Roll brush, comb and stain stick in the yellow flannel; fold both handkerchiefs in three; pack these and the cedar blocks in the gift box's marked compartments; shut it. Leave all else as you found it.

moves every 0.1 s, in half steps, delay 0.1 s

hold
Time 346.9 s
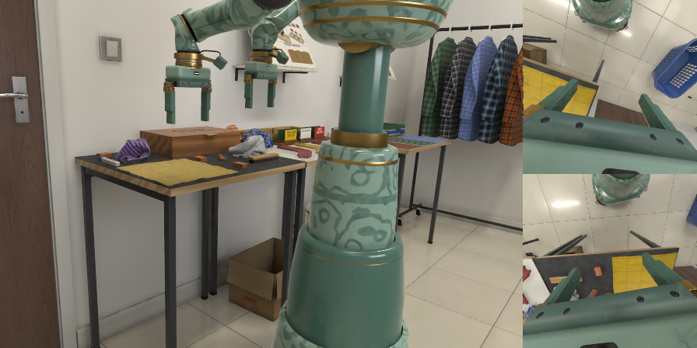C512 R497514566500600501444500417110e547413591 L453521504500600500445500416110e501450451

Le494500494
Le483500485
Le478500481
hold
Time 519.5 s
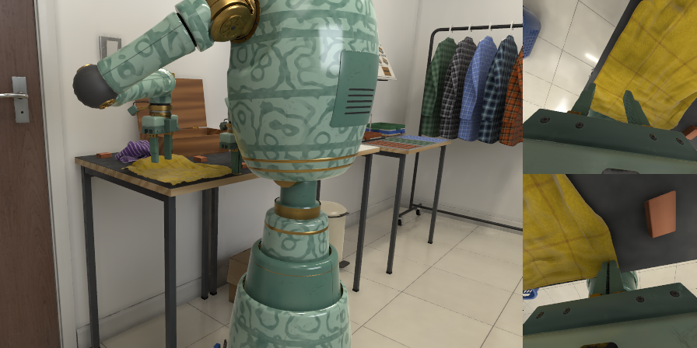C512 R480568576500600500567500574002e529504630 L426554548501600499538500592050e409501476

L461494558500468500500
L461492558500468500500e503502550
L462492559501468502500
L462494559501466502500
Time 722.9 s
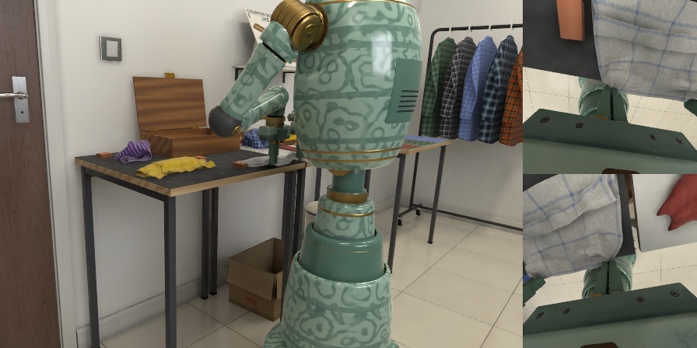C512 R537564629491599495569510572002e608520661 L511564599500600505568496573002e474522535

R500514500 L498514501
R500508500 L499510498
hold
hold
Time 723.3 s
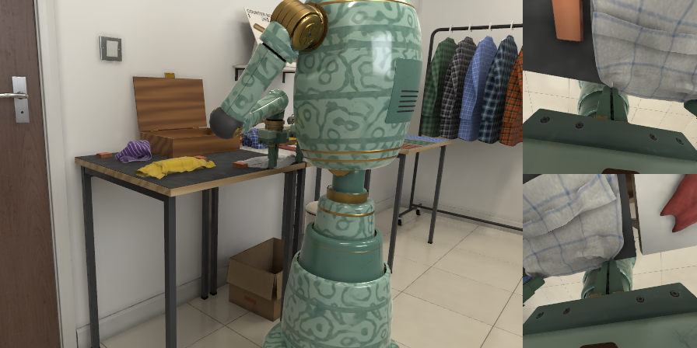C512 R537567629491599495569510572002e608521660 L510566599500600505568496573002e475523534

hold
R500500500500500500524 L500498500500500500524
hold
hold
hold
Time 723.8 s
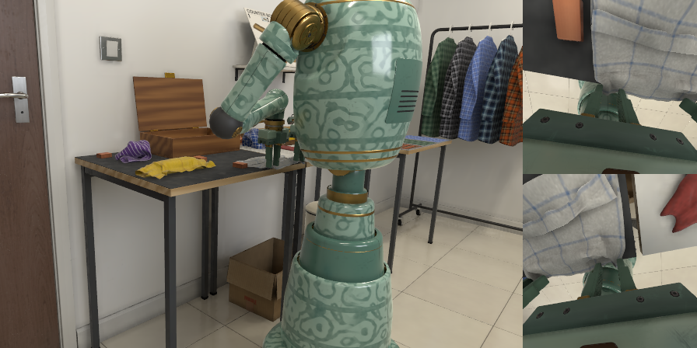C512 R537567629491599495569510572026e608521660 L510566599500600505568496573026e475523534

hold
hold
R504486500502500499500 L502486496498498501500
R509472499504504495500e492498505 L503474493498494504500e497496511
R508464505506510494500 L497466495498488504500
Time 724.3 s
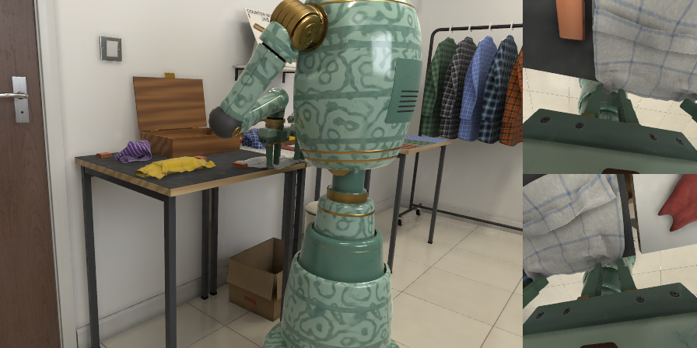C512 R537564629491600496569509572026e608520660 L511564598499600504567497574026e474523535

R504462510506516494500 L490462495497480502500
R501472513502524496500 L486472497498472501500
R499482513501530497500 L487484501500468500500
R495486515501534497500 L486488504499466498500
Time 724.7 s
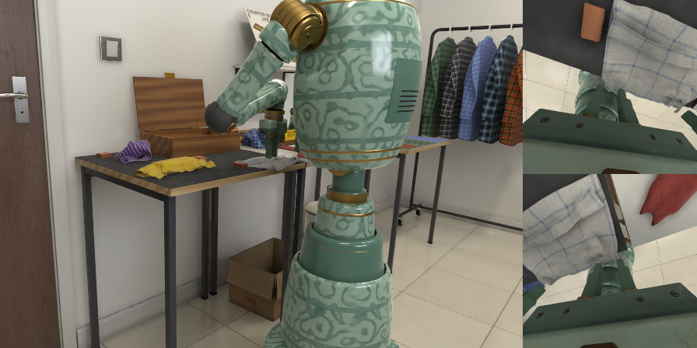C512 R538558632494600500580505560026e605518663 L508557597497600503554499584026e471520537

R493488516501534497500 L483488506499466498500
R493488519499534498500e493494507 L478488507500466500500
R493488519499534498500 L478488507500466500500
R493488519502534499500 L480490506502466499500e492494498
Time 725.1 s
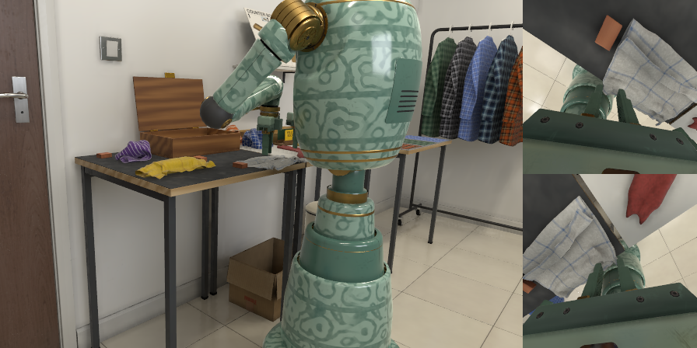C512 R536555636496600501593504537026e603516666 L504555599497600502530499596026e468517539

R493488519502534499500 L480490506502466499500e493494497
R492492517501534497500 L481492507500464500500e491492501
R492494517499532498500 L482492509500464500500
R491496515499532498500 L482496509500466500500
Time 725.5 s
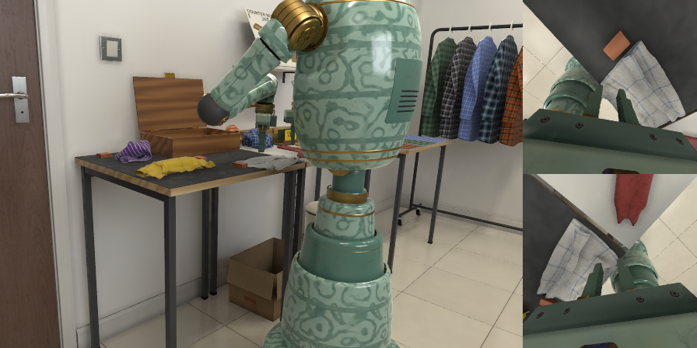C512 R534553640498600502599502512026e600514668 L500553600497600502503498600026e466515539

R491496515499534498500 L482498509500466500500
R490500514500534500500 L484498508501466497500
R488500515500534500500 L484500508501466497500
R488502515497534499500e493502500 L485502510499466498500
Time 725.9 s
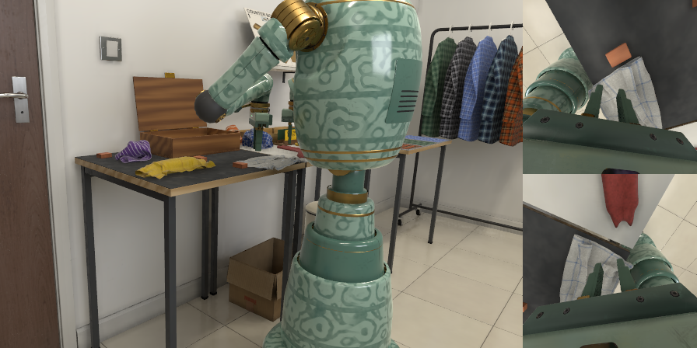C512 R532553643499600502599502486026e598512670 L496552602498600502476498597026e464513539

R490504514497534499500e493504497 L486502511499466498500
R489504512499534498500e493500500 L486502511499466498500
R487502513500534500500 L485502510500466500500
R487504513500532500500 L485504510500466500500e504502502
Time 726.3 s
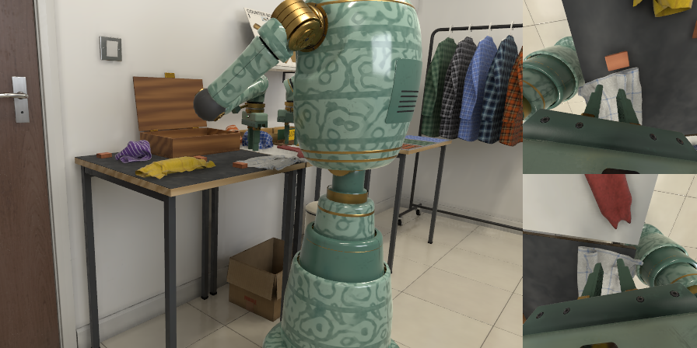C512 R529553646500600501592500460026e597512670 L492553605499600501451499587026e463512540

R490504514500532500500 L486504511499466498500
R491504513497530499500 L488502510499470498500
R492502510497524499500 L491502508500476500500
R493502507500518500500 L492502505500482500500
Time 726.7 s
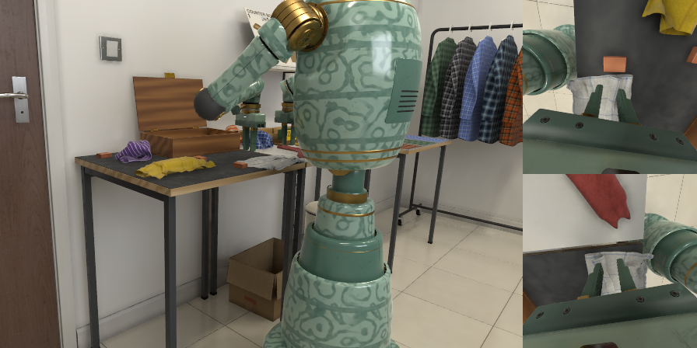C512 R527555649500600500580499440026e595512671 L489554607500600500432500573026e463512541

R495502503500512500500 L495500503500486500500
R498500501500506500500
L500500500
hold
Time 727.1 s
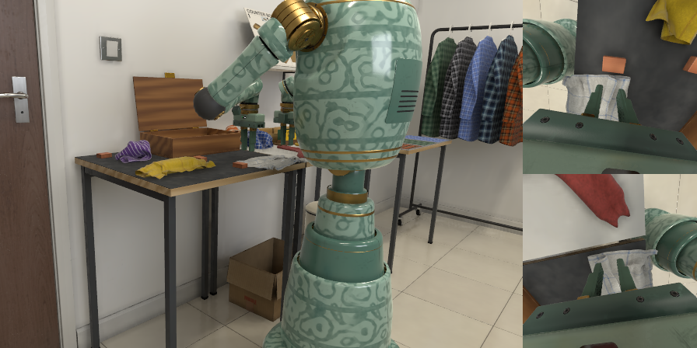C512 R526555650500600500575499434026e594511671 L488554608500600500426500567026e463511541

hold
L501504502503500501503
L501510502
L504516502502500503500
L505522504503500505500
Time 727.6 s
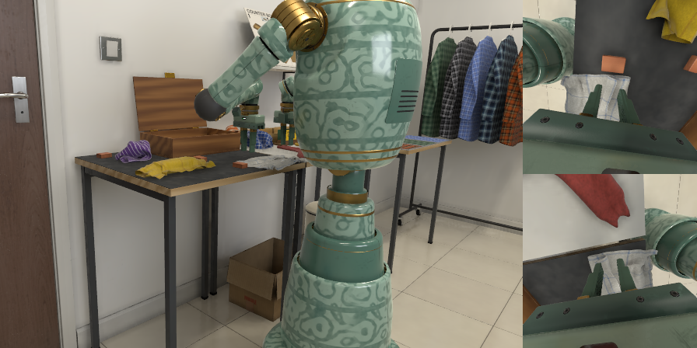C512 R526555650500600500575499434026e594511671 L488555608499600501426499567029e463512541

L503524505506500506500
L502524503506500506500e520522490
L501524502
L503524501501500502500
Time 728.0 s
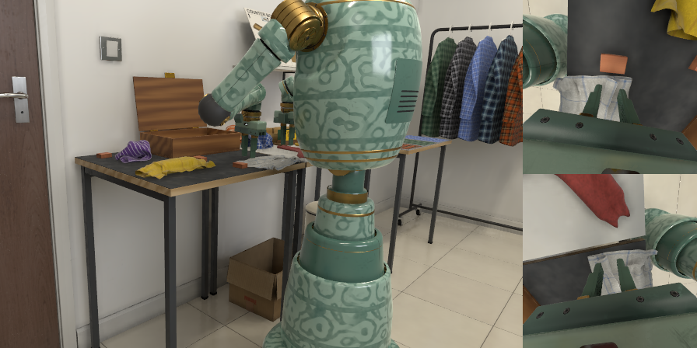C512 R526555650500600500575499434026e594511671 L489561609495600504426494567029e467516540

L501522502
L502518499
L502512499
L500510500
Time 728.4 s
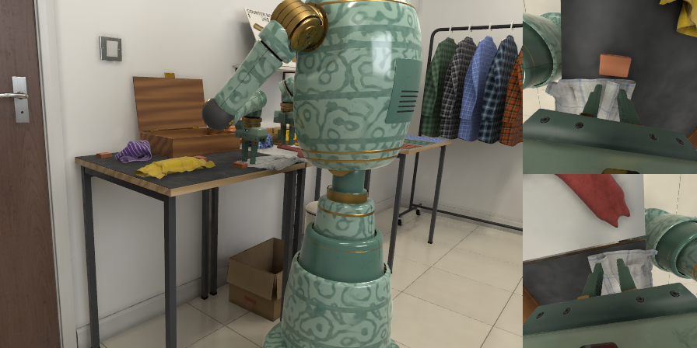C512 R526555650500600500575499434026e594511671 L489566609495600504426493567029e469518539

hold
hold
hold
L502500496500500500497
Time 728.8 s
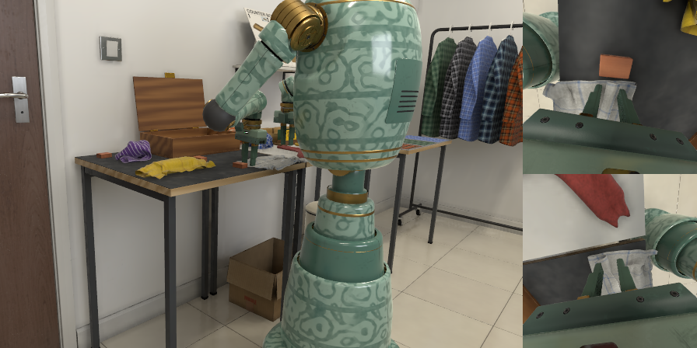C512 R526555650500600500575499434026e594511671 L489567609495600504426493567029e470519538

L504500495
L505498497500500500497
L505498497
L504500495500500500497
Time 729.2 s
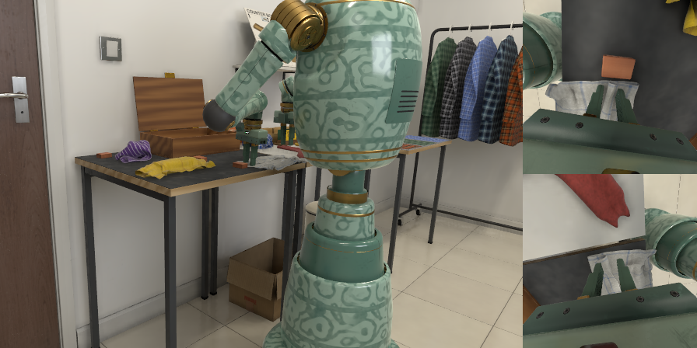C512 R526555650500600500575499434026e594511671 L490567609495600504426493567023e470519538

L504500495
L504500495500500500497
hold
L502498499500500500497
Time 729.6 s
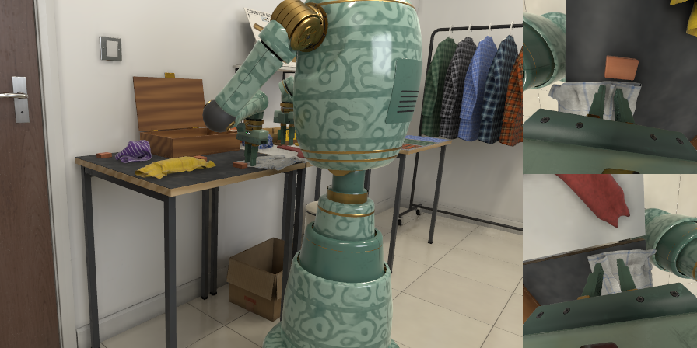C512 R526555650500600500575499434026e594511671 L491567608495600504426493567017e470519537

hold
L500498500500500500497
hold
L500500500500500500497
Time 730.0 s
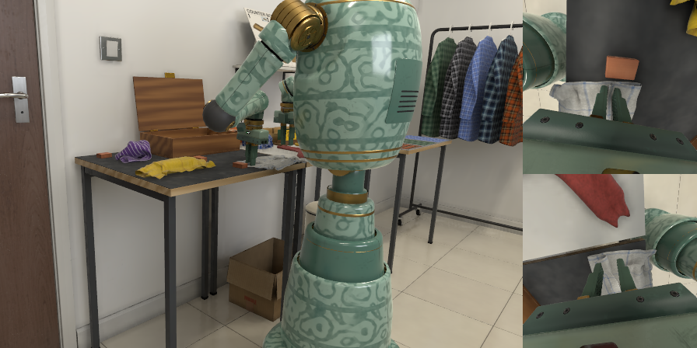C512 R526555650500600500575499434026e594511671 L491567608495600504426493567011e470519537

hold
L502500499500500500497
hold
hold
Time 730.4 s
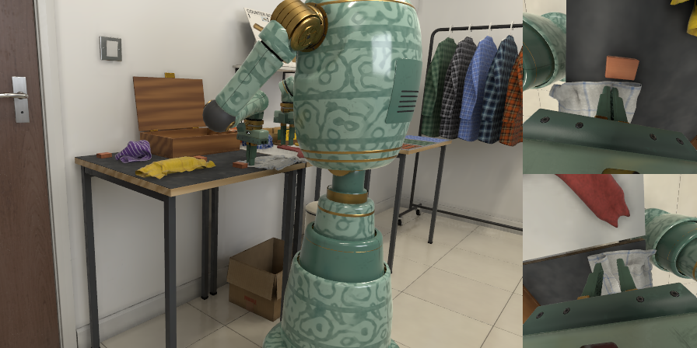C512 R526555650500600500575499434026e594511671 L491567608495600504426493567002e470519537

hold
L499488498506500498500
L499476498512500497500
L498474497512500497500
L498474497512500497500
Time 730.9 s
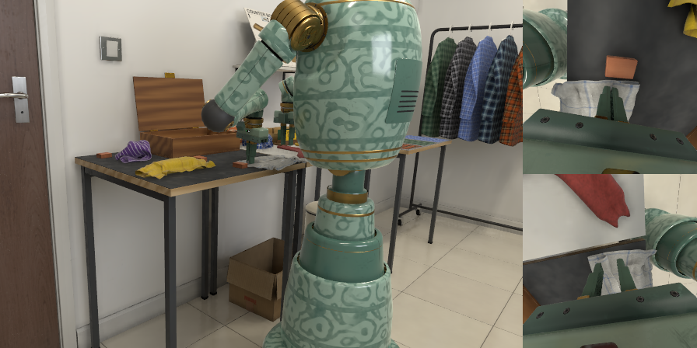C512 R526555650500600500575499434026e594511671 L491565608496600509426491566002e469519535

L498474497514500496500
L499476498512502497500
L499486498508500497500
hold
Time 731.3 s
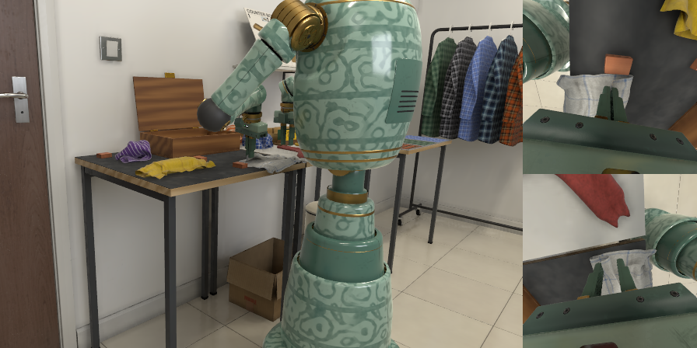C512 R526555650500600500575499434026e594511671 L490559607498598519426486566002e467518530

L500500500500500500500
hold
R499500498500500500514
R492500491 L502500499502500499500
R483500480498500501500 L500500500505500497500
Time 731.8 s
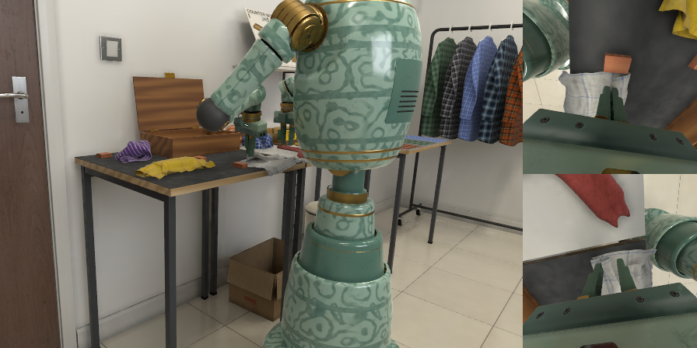C512 R526555650500600500575499434027e594511671 L490559607499598520426486566002e466518529

R472500470 L499498498507500493500
R465502463498502504500e465516477 L499498498511502491500
R462504458e463518476 L499498498511502491500
R462502458498500504500e462514477 L502498499511500491500
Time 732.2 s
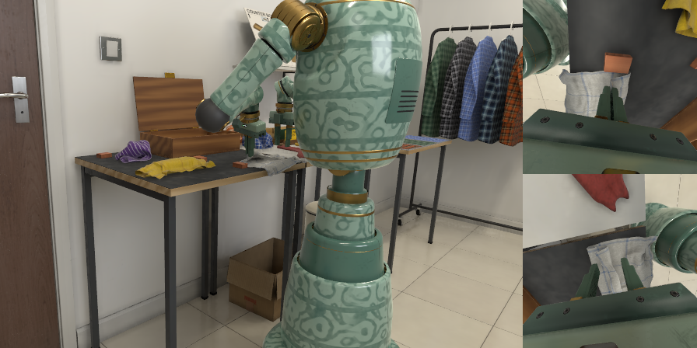C512 R520555644499600498575499433040e588513668 L490559607504597525425486565002e466518525

R463502460497500502500e462512477 L500498500511500491500
R463502460497500502500 L499498498511502491500
R466502465498500504500 L499496498509502492500
R472502470498500504500 L499498498507500493500
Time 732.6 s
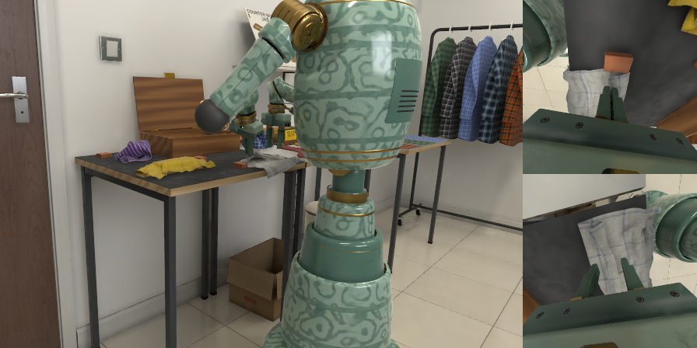C512 R512556634498600496574499433040e579516663 L490558607511594532425486565002e467518520

R481500477 L500498500507500496500
R487500482498500501500 L502498499505500497500
R492500491
hold
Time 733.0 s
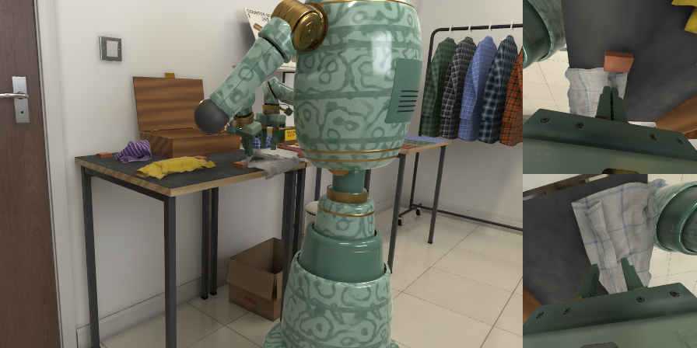C512 R507556629496600495575499433040e574517660 L490558607514592537425486564002e467518516

hold
hold
hold
R504504502503500501492
R508508505
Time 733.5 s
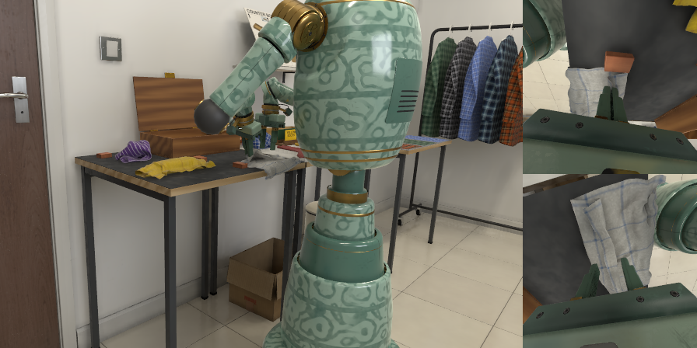C512 R506557629496600495575499433040e574517659 L490558606515592537425486564002e467518516

R510512508504500500500
R512516511509500499500
R513520513509500499500
R512520511509500499500
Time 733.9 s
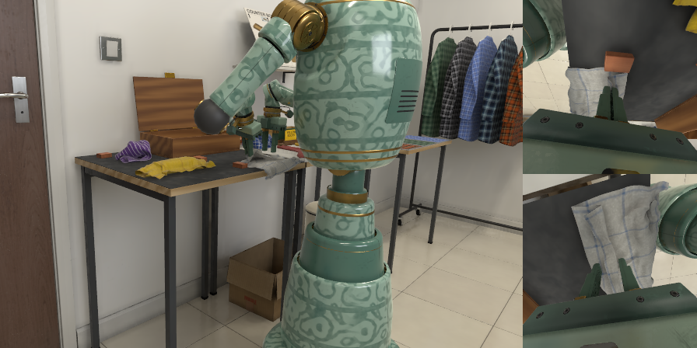C512 R508559631496600499575502433032e576518659 L490558607515592537425486564002e467518516

R508522509
R505522504503500501500e511514488
R503520501
R500518500
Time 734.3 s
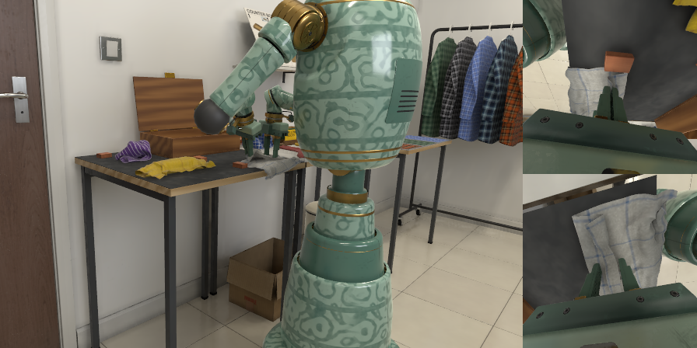C512 R510564633496600503575505434032e579520658 L490558607515592537425486564002e467518516

R498514501
R500510500 L500500500
R502504499
hold
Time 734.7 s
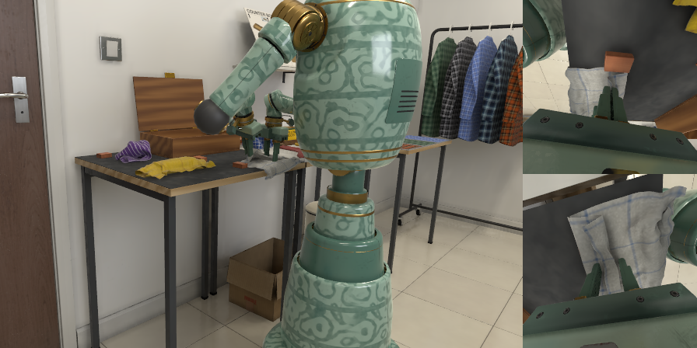C512 R510568633496600503575505434032e580521657 L490558607515592537425486564002e467518516

hold
hold
R504498495500500500489
R507498493
R507498496
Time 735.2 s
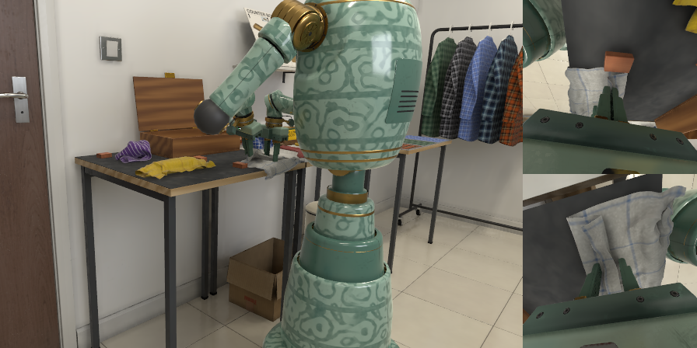C512 R510568632496600503575505434030e580521657 L490558607515592537425486564002e467518516

R503498498
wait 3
R500500500
hold
hold
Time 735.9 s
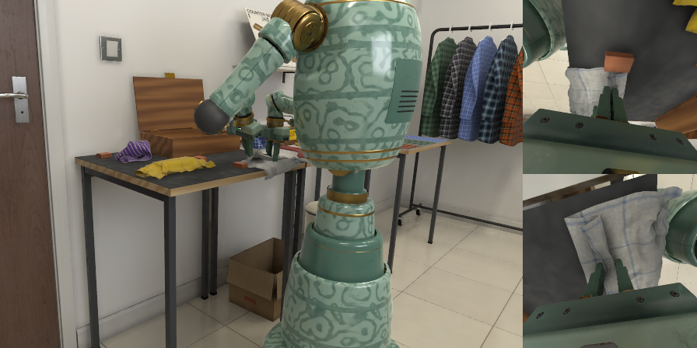C512 R511568632496600503575505434021e580521657 L490558607515592537425486564002e467518516

R504498495500500500490
R509498492
hold
R503500498500500500497
hold
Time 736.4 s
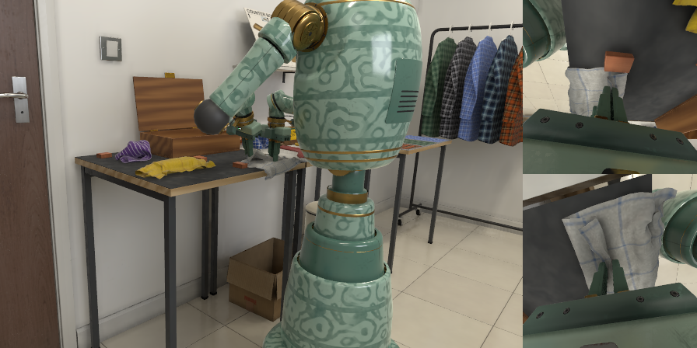C512 R512568631496600503575505434011e581522657 L490558607515592537425486564002e467518516

hold
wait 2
R499494503500500500497 L498498501497500499500
R499486503 L499496503
R499480503500500500497 L498494504496500500500
